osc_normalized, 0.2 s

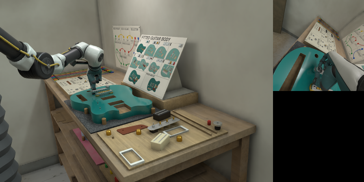R 636 -142 915, 1 0 -100, 76 65 0, 9, tips 18 30 106, 18 62 107, 7 45 63, -10 43 56, -22 42 51. Base. Camera -400 -835 1272, 88 38 -30, 38 -92 -7

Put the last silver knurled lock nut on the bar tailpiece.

[0.003, -0.002, 0.020, 0.000, 0.000, 0.000, 1.00, 0.000, 0.000, 0.000, 0.000, 0.000, 0.000, 0.000, 0.000, 0.000, 0.000, 0.000, 0.000, 0.000, 0.000, 0.000, 0.000, 0.000, 0.000]
